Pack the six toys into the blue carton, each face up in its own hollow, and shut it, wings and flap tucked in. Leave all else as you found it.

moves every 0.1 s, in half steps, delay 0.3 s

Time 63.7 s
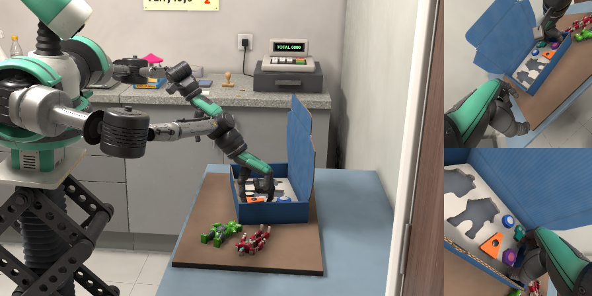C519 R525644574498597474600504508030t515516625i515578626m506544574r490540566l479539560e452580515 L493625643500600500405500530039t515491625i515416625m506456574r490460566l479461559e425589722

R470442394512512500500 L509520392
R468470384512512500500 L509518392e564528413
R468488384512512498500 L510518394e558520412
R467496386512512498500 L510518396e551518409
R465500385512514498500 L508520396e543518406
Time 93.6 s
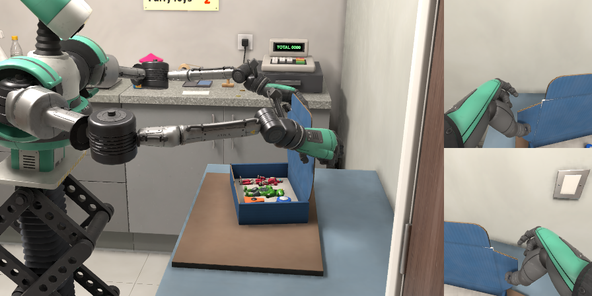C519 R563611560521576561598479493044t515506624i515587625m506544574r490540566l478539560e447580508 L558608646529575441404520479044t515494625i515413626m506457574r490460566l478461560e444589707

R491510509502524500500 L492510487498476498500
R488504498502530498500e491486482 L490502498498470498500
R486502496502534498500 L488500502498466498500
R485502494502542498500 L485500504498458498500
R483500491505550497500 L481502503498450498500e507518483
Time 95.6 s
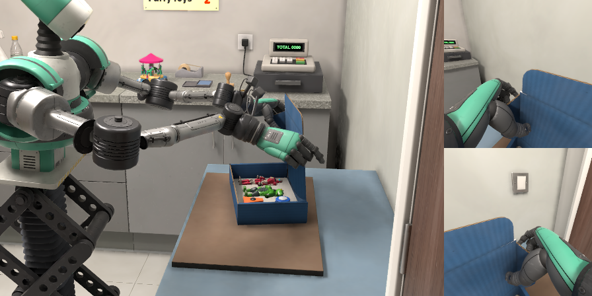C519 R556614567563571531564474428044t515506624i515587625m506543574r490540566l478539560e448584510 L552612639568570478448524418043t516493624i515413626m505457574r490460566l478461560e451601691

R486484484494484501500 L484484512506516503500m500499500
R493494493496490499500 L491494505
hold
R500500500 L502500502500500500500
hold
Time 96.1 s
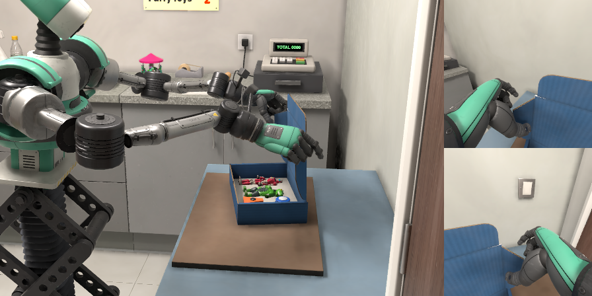C519 R553610561557574536575471441044t515506624i515587625m506543574r490540566l478539560e442580502 L548608644561574471434527430044t515493624i515413626m506457574r490460566l478461560e446597702

hold
hold
R498498498498494502500t500505500i499495500 L496498499504508501500t500496500i500504500
R494496497494484501500t500510500i499489500 L494496501506518501500t500490500i500510500
R489492494488472500500t500512500i500488500e483480477 L489490504510530500500t500489500i500511500
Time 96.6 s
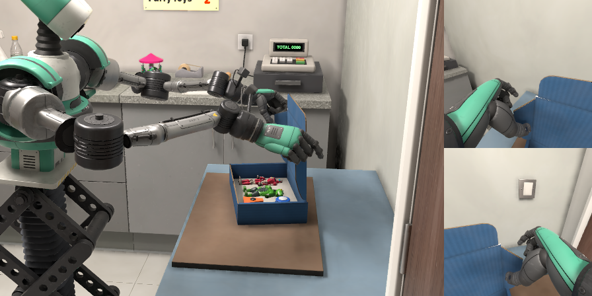C519 R553610561557574537576471442044t515506624i515587625m506543574r490540566l478539560e442580501 L548608645561574471434527430044t515493624i515413626m506457574r490460566l478461560e445597703

R485488492484460500500t500511500i500495500e476474470 L485488506516542499500t500490500i500510500
R485488490482452497500t500502500i500495500e476472472 L485488508519548497500t499498500i500504500r500499499l501500499
R489490490483450495500t500501500e477470476 L487490508519550497500t500502500i500502500r500499500l501500500
R496492489487454494500t500499500i500498500e486468486 L493492509517548497500t500497500i500502500
R500496490489458492500t501506499i501494499m500500499r500501498l500501499 L501496508513542494500t500497499i500505499r500500499
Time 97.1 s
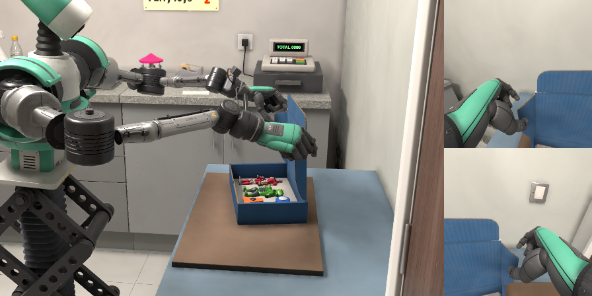C519 R550608560547578541587467464025t515519624i515576625m506543574r490540566l478539560e439577497 L545606645553577464419534452025t515482624i515426626m506457574r490460566l478461560e441594709

R503496492489462492500t501500500i500499500m500500501r500501500l501500500 L505496509511538494500t500497500i500501500r500501500
R507496493491468491500t500504500i500495500m500501500r500500499l501500500e503490505 L503498509509532493500t500499500
R507496495491472491500t500500501i500502500m500500501r500500501 L503498507509528493500t500499500
R505500497493472493500i500501500 L505500505509528493500r500499500
R508500499493470493500t500499500 L510498504509530493500
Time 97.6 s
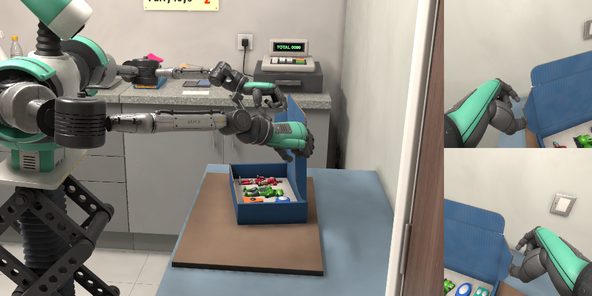C519 R549607558534581547591459504021t515521624i515571625m506543574r490541566l479539560e436568494 L544605647541580456410542492022t515480624i515428625m506457574r490460566l479461560e435587716

R514500500491464491500 L516500502509534493500
R520498503492462489500 L520500501507536491500
R519500511496466489500 L521498495505532491500
R517500519497474491500 L519498485505526491500
R508500526497484493500 L512500476503518494500
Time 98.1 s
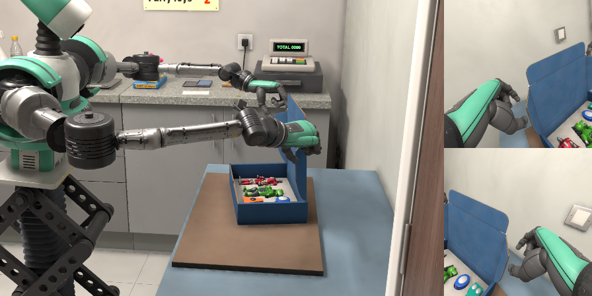C519 R552607557525583550581454535021t515521624i515572625m506543574r490540566l479539560e441581500 L547605648533581452415548524022t515479624i515427626m506457574r490460566l479461560e437584716

R500502528 L503500470
R489502529 L495502469
R481502529 L487502466e504488501
R479504531 L485504465
R481508531 L485506465
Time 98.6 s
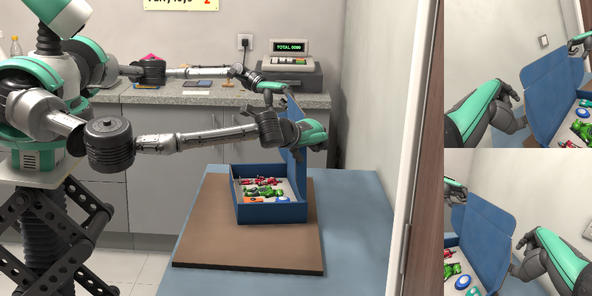C519 R554608564522583552574451546022t515521624i515572625m506543574r490540566l479539560e445583506 L549605642529581449421551536022t515479624i515427626m506457574r490460566l479461560e442587711

R475512529 L479514468
R464520523t502501500 L468520473t502499501
R451532515t502502500e473504467 L455532475
R444544511t503501500e467506465 L447546476i500501500
R447548500e465510464 L449550488t503500501
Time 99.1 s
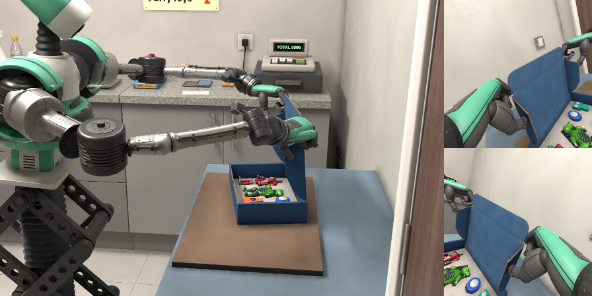C519 R549609569523582552574451546022t513520624i515572625m506543574r490540566l479539560e443584503 L545606635530581449421551535022t513479624i515427626m506457574r490460566l479461560e441585712

R450556498500498502500t503499501e463516468 L449558492
R456560495t503499501 L456562495t502502500
R464560494t503499501 L466562499t502502500
R473558492 L473560504
R481552489 L481552507
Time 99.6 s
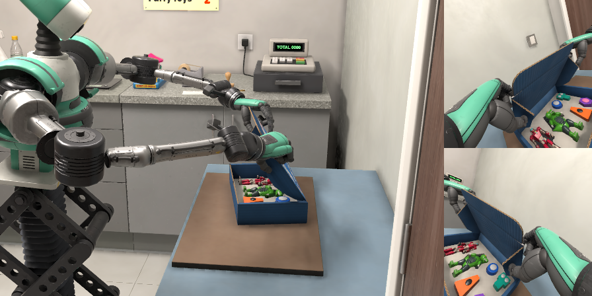C519 R533621570522582552574451547021t515522624i515572625m506543574r490540566l479539560e432587493 L530618632530581449422551535021t515478625i515428626m506457574r490460566l479461560e433586718

R487540490 L487540508
R493526493t501500500 L493526509
R499514494i499500500 L497514506t501500500
R501506496
Ri499499500 Lt501499499
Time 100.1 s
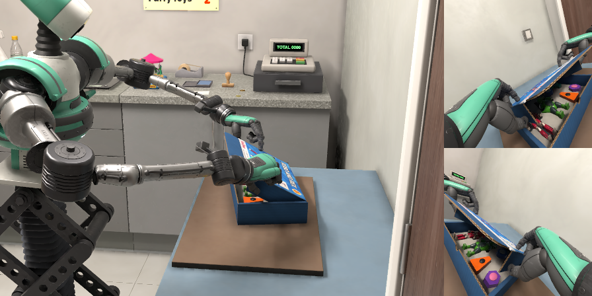C519 R528632568521582553574451547022t515521625i516573625m506543574r490540566l479539560e428592491 L526630634529581449422551536023t516480625i515427626m506457574r490460566l479461560e429589719

hold
Ri499498500 Lt501498499
Rt502501499 Lt501498500i500502499
hold
Li500504499
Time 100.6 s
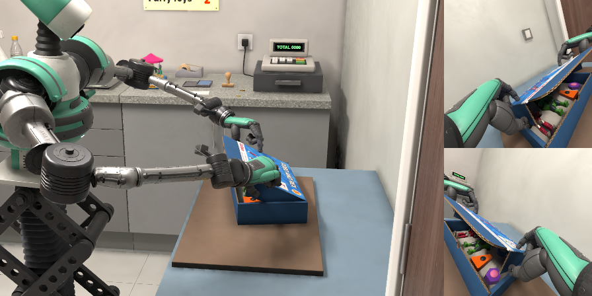C519 R528633568521582553573451547023t515520625i515574626m506543574r490540566l479539560e428593491 L525631634530581449422551536024t515480624i515427626m506457574r490460566l479461560e429590720

Rt503502500i499497499 Lt501494499i500508499m500500499r500500498l500500499
L502498502m500500498l500500498
L503488505501496506500t501501501i500501501
Rt501503500i500495499 L505472507504494513500t501514501i500486501m500500501r500500501l501500500
Rt501506499i501491499m500500498r500500498l500500498 L511450510506490523500t501522500i499477500l500500501
Ri501492499m500500497r500500497l500500497 L517436511507486531500t501520499i500479499
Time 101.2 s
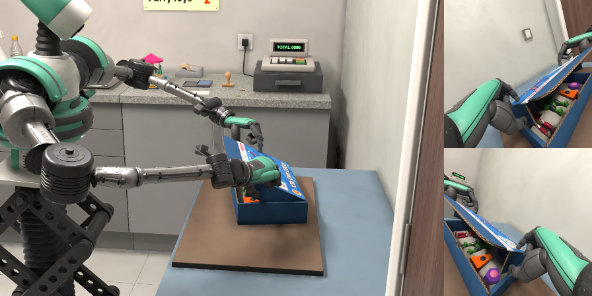C519 R528633568521582553573451547023t515520624i515573625m506543574r490540566l479539560e428593491 L525630634529581450421550536022t514479624i515428625m506457573r490460565l479461558e429589720

Rm500500497r500500497 L530446503508482540500t500511499i500489499l500500501e546470477
Rm500500497r500500497l500500498 L542468490507478546500
Rm500500497r500500497l500501498 L554490480505476547500
Rm500500497 L559504475503474547500
Rm500500497r500501498l500501498 L557514472499474546500
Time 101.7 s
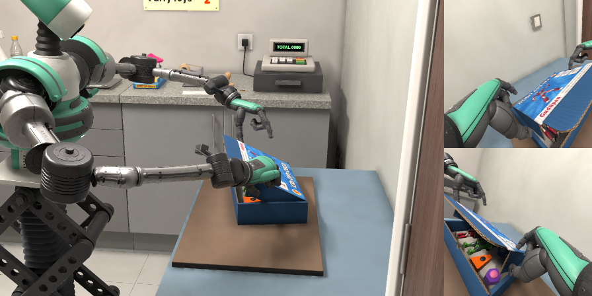C519 R528633568522582553574451547021t514522624i516573625m506543571r490540563l479539557e428593491 L530618636511590457407525527057t515502624i515404625m506457574r490460566l479461559e438583715

L551522472497472546500
Rm500501498r500501498 L541534470497470544500
Rl500501499 L531542470496468542500
R502498500498500500500 L522548473492470537500
R504492499 L518550476491474533500
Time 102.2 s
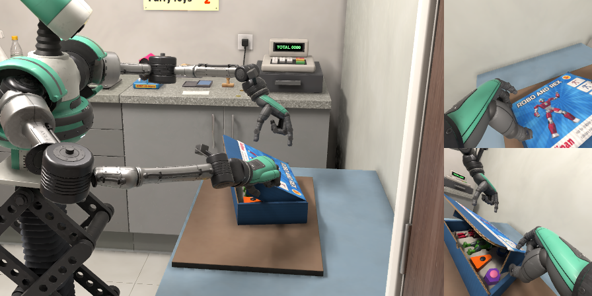C519 R528633568522582553574451547021t514522624i516573625m506543567r490541560l478540554e428593491 L541621630484588456401485506058t515503624i515403625m506457574r490460566l479461560e453582698

R504472499493504503500m500500499r499501499 L511546483494482525500
R503454496487508506500t501506500i500492499e510434489 L502540488496488516500
R495434493481512507500e506404485 L497526495499494508500
R485422492474516508500t500497501i499506501m500499505r500499505l500499504e502398488 L494520497t500498501
R475418494470520511500 Lt500497501
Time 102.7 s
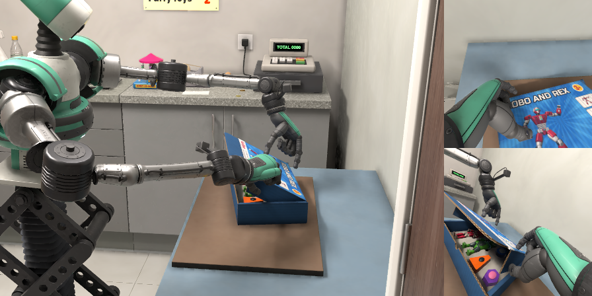C519 R529630567521584550574452547021t515522624i516572625m506544566r490542558l478541553e428590491 L546632622467577445413453486058t515503624i515403625m506457574r490460566l479461560e462584678

R465418503467522515500m500500505 L498506500500500498500
R456436523469524515500m500500502r500500502l500500502 Lt499496501
R448462551474522512500m500500502r500500502 Lt499495501
R442488574480520511500m500500502r500500502
R438500585484518510500m500500502 Lt500496501i500502500
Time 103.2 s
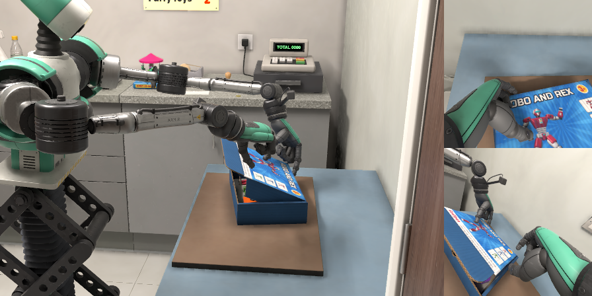C519 R523610565518596523586473543021t515522625i515572626m506543570r490541563l478540557e429564489 L546636622465575444416449484060t516505624i515403625m506457574r490460566l479461560e462586676

R439506590486516510500m500500502r500499501l501499501e548470554 Lt500493501i500506501m500500499r500500499l500500499
R446508589489516508500e551466565 Lt500491501i500508501m500500497r500500497l500500497
R456512588493514507500r500499501
R468516588495510507500m500501501 Lm500500497r500500497l501500497
R477514585497508506500 Lt498493501i500507501m500500497r500500497
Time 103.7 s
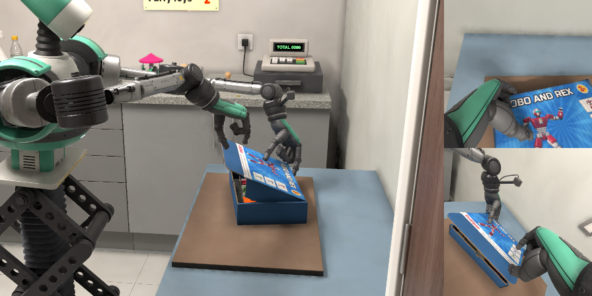C519 R508607585512599504594487531021t515521625i515573626m506543573r490541565l478540559e440556501 L546636622465575444416449484058t516504625i515405626m506457573r490460565l479461559e462585676

R481516582499508504500 Lt498495501i500505501m500500497l501499498
R486514567502506502500e528496565 Lt498496500i500503500m500500497r500499498
R491508545500504502500 Lt498498500i500502500m500500499l500499499
R497502522 L498502498t498497500i500503500r500499500
R499502508 Lt498498500i500502500m500500501l500500501
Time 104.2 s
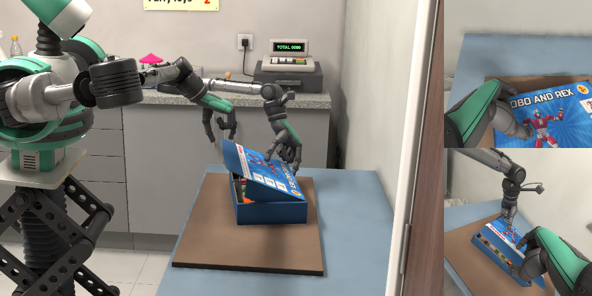C519 R501611606508600500597493523022t515521625i515573626m506544574r490540566l479539559e450555517 L546636622465575444416449484055t517501625i515406626m506457569r490460561l479461555e462586676

R498500500502500500500 Lm500500502r500500501
Lt498499500i500501500r500500502l500501502
Lm500500502
R498506502 Lt499500500m500500502r500500502
R496516501 Li500500501m500500502l500500501
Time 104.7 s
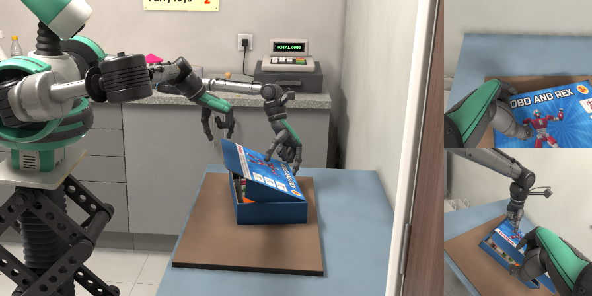C519 R500613612507600500598493521022t515521625i515573626m506544574r490540566l479539559e453554523 L546636621465575444416449484056t517502625i515406625m506457569r490459561l479460555e462586676

R490530500
R484548501 Lt498499500i500502500m500500501r500501501l501500501
R480560501 Lm500500501
R480566501e507524507 Lt499498500i500502500
R482568501 L498498500t500502500i500498500m500500503r500500502l500500502
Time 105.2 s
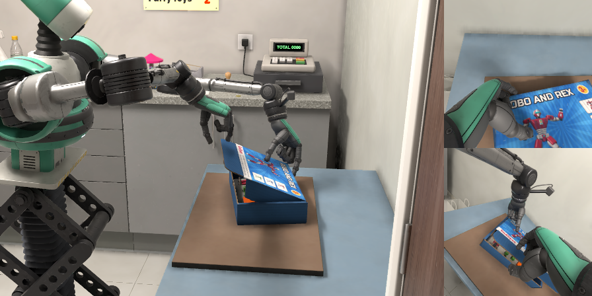C519 R499617612507600500598493521022t515521625i515573626m506544574r490540566l479539559e454557523 L546636621465575444416449484056t517502625i515405626m506457571r490459563l478461557e462586676

R486564502 Lt500502500i500497500m500500502
R488560502500500498500
R492556501501500496500i500499500
R498548500501500494500e505522509 Li500501500
R504542501501500492500
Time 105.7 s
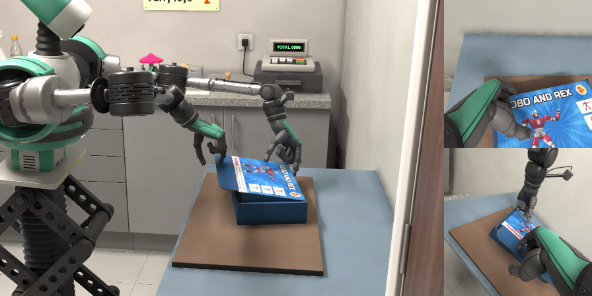C519 R494634613507600501598493521022t515521625i515573626m506544574r490540566l479539559e456565525 L546636621466575444415449484058t515503625i515403625m506457574r491460566l479461559e462586676

R508540499501500492500i501499500
R512540500501500492500
R514542500501500494500i500503501
R514538500501500494500i500505501 Lr499500500
R502530498502502490500i499508502
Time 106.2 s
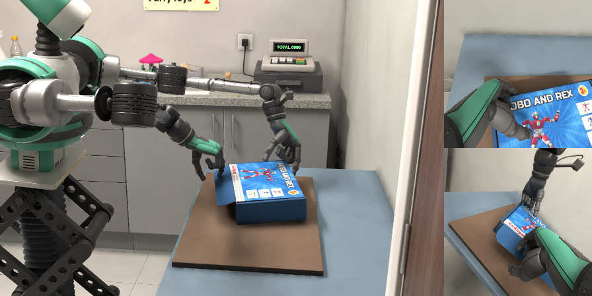C519 R494643613514599502597486521020t515521625i515569625m506544574r490540566l479539559e456569526 L545636621466575444415450484058t515503624i515404625m506457574r491460566l479461559e462586676

R486522498503502482500i499512503
R470512497504500476500i498513503e499518504
R460504498504500472500i498513502e501516508
R462498498504500474500i499509500e500516510
R470496499505502483500e501516508
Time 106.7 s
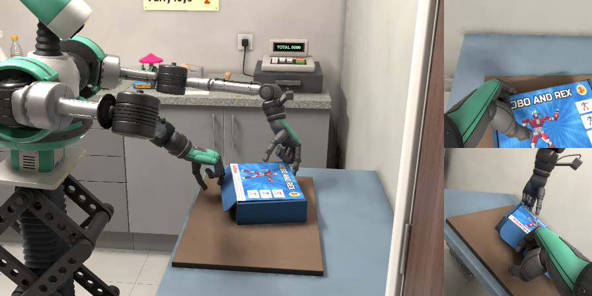C519 R494650614525597504595475520019t515521625i516566625m506544574r490540566l479539559e457575527 L545636621466575444415450484058t515503624i515403625m506457574r490460566l479461559e462586676

R484496500504502490500i500501500
R494498499501500496500i500496500
Ri500494500
Ri500494499 Li500502501
hold
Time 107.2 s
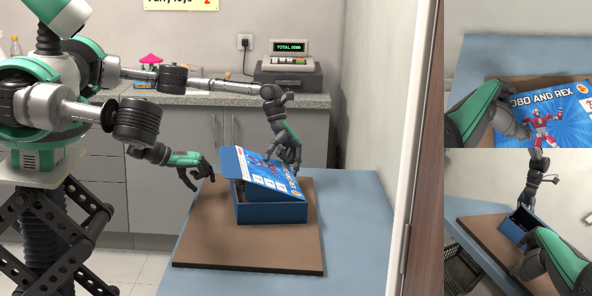C519 R486649614542590508588457519025t515521625i514579626m506544574r490540566l479539559e457579528 L546636621466575444415449484058t515503624i515403625m506457574r490460566l479461560e462586676

R502494500
R502486500 Li500502500
R504476501500500502500
R508462503499500504500 Li500502500
R512454504499500504500e499470492 Li500502500
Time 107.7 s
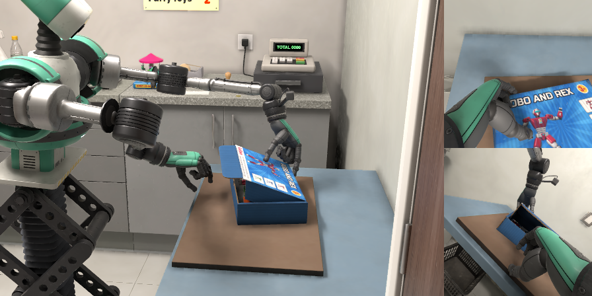C519 R487649614542590508588457519022t515521625i515573625m506544574r490540566l479539559e457579528 L546636621466575444415450484058t515503624i515403626m506457574r490460566l479461560e462586676

R512450502499500504500e499464494
R512450502499500506500
R512450504499500506500
R514454504499502506500
R516462502497502506500 L500500500
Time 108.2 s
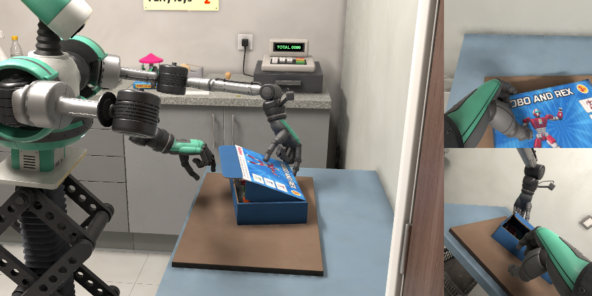C519 R489638614539592508590460519022t515521625i515573625m506544574r490540566l479539559e456571526 L546637621466575444415449484058t515503624i515404625m506457574r490460566l479461560e462586676

R516480500498500502500 L498502500500502500500
R518500501501500496500
R520520501504500490500i500506501e503510509 L496506497t498500500
R522534499504500486500i499509502 L496506497
R526538500502500484500i499512502 L494506497t497500500
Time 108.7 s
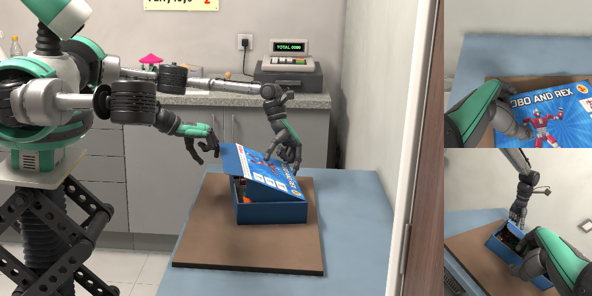C519 R492629615536593506591464519019t515521625i515568625m506544574r490540566l479539559e456567525 L546636622465575444415449485058t517503625i515404625m506457574r490460566l479461560e462586676

R531536499502502484500i499515502 L492508497t495501499
R535530499502502488500i498517501 L492508499i499507502
R541524498504502490500i498519501 L492510499t494502499i499510502
R543516499501502496500i498522501e501506506 Lt492502499i498512502
R543508499499502504500i497524501e501496506 Lt491502499i498513502
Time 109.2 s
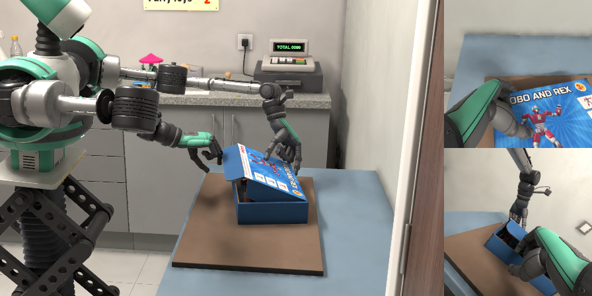C519 R496636616546588509586453519017t515521625i516562625m506544574r490540566l479539559e457572527 L545635621465575444415449485059t518502625i516398624m506457574r490460566l479461560e462586677

R535500499499502508500i497525501e501488504 Lt489501499i498513502
R524494502499502508500i497523500e500492498 Lt488498500i499511502
R514496502499500508500i498516499e500494500 L496508499t489496500i500511502
Ri499511499 Lt488495500i500511502
Ri499508500 Lt488494501i501511502
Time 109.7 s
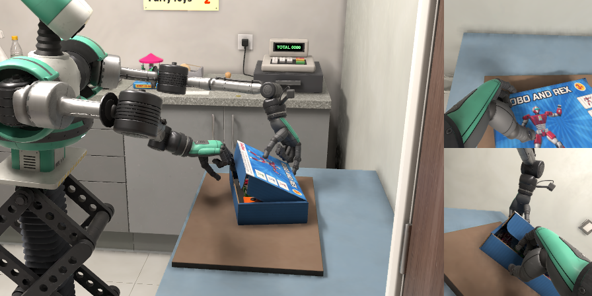C519 R504641616547588509586452519022t515521625i515574625m506544574r490540566l479539559e457574528 L545636621464574443416448485063t519506624i514401625m506457574r490460566l479461560e462586677

Ri499505500 Lt488493501
Ri499503500 L494510499t488491501
Ri500502500 Lt488490500
R502496498i500502500
Ri500502500 Lt490489500
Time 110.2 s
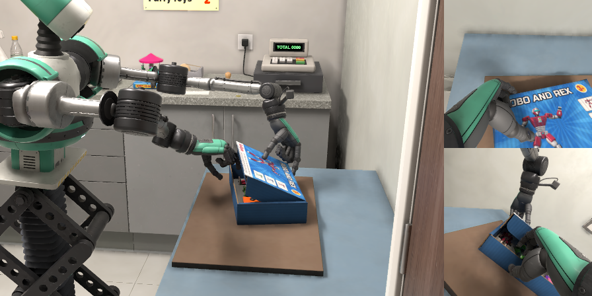C519 R505641616544590508587456519026t515521625i514580626m506544574r490540566l479539559e457573528 L545636621465575444416449484063t517508624i514404625m506457574r490460566l479461560e462586677

Ri500502500 Li501510501
Lt492490500
Ri499503500 Lt493489500
L496508499
R504498501500502498500i499504500 Lt494489501
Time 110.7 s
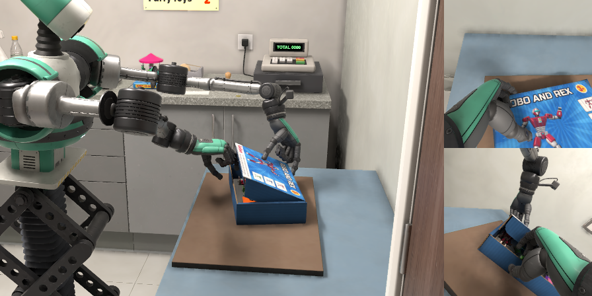C519 R505641616544590508587456519023t515521625i515575626m506544574r490540566l479539559e457573528 L545636621465575444416449484060t513505624i514404625m506457574r490460566l479461560e462586677

R502498498501502494500 L494510497501500492500t494489501
R498500498504500490500 L492512497504498486500t495490501i501509501
R496504499505500481500 L488518496508498477500t496489501e480504550
R496506499506500475500 L486520496509498469500t497489501
R498504500506500475500i499509501 L485520494508498473500t498489501i500507501
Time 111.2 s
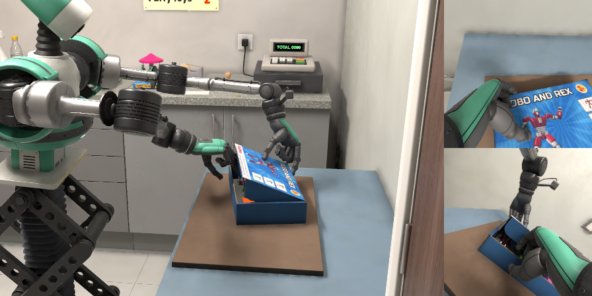C519 R505641616545589508587454519021t515521625i515571625m506544574r490540566l479539559e457573528 L545636621466575444415450484058t512504624i515404625m506457574r490460566l479461560e462586678

R502502498505500481500 L487520492507498479500
Ri498514501 Lt499490501
R509496497501502494500i498517501 Lt500490501
Ri498519501 Lt501491502
Ri497520502 Lt502492502i499509502
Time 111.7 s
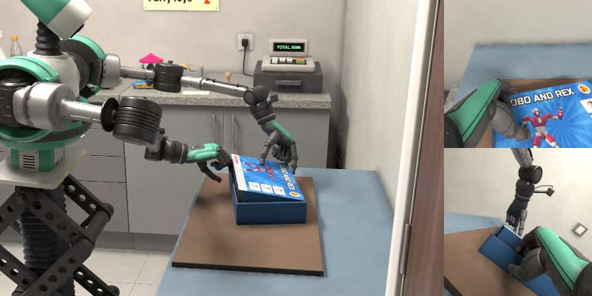C519 R503642616560579512577439517018t515521625i516564624m506544574r490540566l479539559e457579529 L544637621483583447407468480057t511502624i516404625m506457574r490460566l479461560e458586688

R508496499500500500500i497522502 Lt502494502i499507502
R503494496500500502500i497523501 L495516493503500494500t502495501i498507502
R495490493499500504500i498523501 L497516493504500490500t502496501
R484486487498498510500i498522500e497476481 L497516495506500487500t502497500i499506501
R475480480498496516500i498519500e494468473 L499516496508498485500t502498501
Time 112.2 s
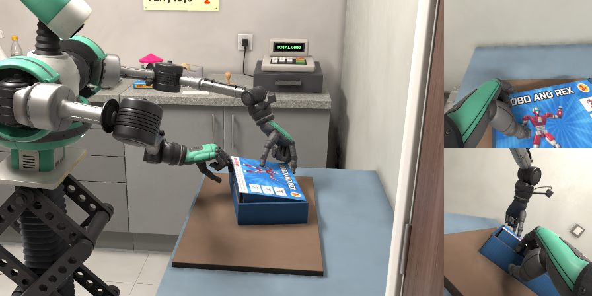C519 R503642616561578512576438517018t515521625i516566625m506544574r490540566l479539559e457579529 L544637621484584448407469480056t512501625i516403626m506457574r490460566l479461560e457586689

R472476471495496521500e489462456 L499514496509498479500t501498500i500502500
R475474464494494525500i500496500e482458447 L497514495511500471500t501494501i500504501m500500498r500500498l500500498
R487466455491494529500i501485500e475444439 L495514495511500469500t501490501i500507501m500500497r500500497
R498464447491494531500i501485500e467442438 L495512495508500473500t501491501i500505501m500500497l501500497
R507462444491494531500i501491500e461440437 L495514495507500481500m500500497r500500497
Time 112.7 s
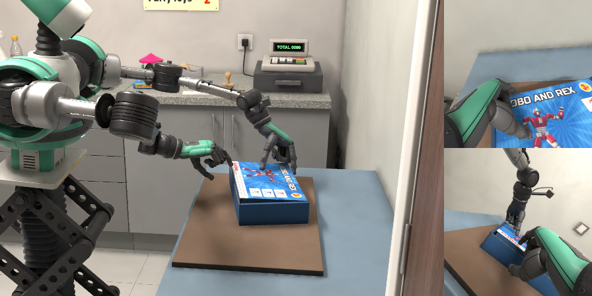C519 R497639612551585511583448521030t515521625i513589625m506544574r490540566l479539559e455573523 L544639621493587452404481479057t514503625i515405626m506457574r490460566l479461560e456587691

R513464439493494529500e457446441 L497512495504500486500m500500497r500500497l501499498
R519466432494494527500e452456442 L498496500504500490500t499493501i500501500m500500497l500500498e497508504
R524464425496496526500i500499500e448462443 L497474508505502493500m500500497r500499497l500500498e493490517
R527464419499498522500e444470445 L488446524507504491500t499497500i500499499m500500497l500500498e485472534
R525466415501498518500e444484447 L473430542510508489500t499507499i500492498m500500506r500500506l500501505
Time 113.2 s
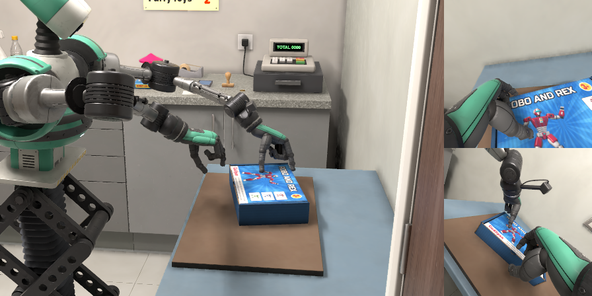C519 R496630598527596507592473528022t515521625i515574626m506544574r490540566l479539559e446559508 L544638621510589456402500479055t516503625i515409627m506457569r490460562l479460556e454587695

R525468415502496514500e445492451 L456430562514514490500m500500506
R525474415502496510500e450500458 L446440577518520491500m500500506r500500505
R527480417501496508500e457506465 L443448580520520491500
R526482423501496508500e462502472 L448452575518518491500m500500502
R519486440 L459468556513514494500
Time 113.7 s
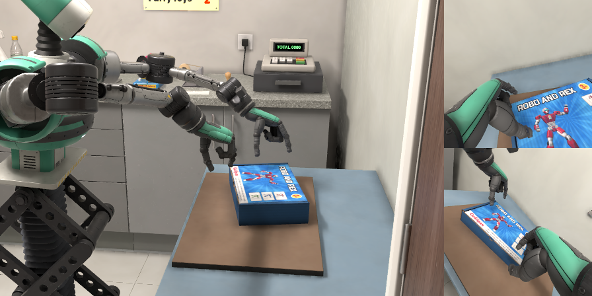C519 R502621575508599507594490531022t515521625i515573626m506544574r490540566l479539559e431553493 L539625630514592463401509486058t515503625i515403626m506457571r490460564l478461558e448581705

R512490461499498504500 L472478536509510497500
R507496481 L487488518504506499500
L497496508
L500500500
hold
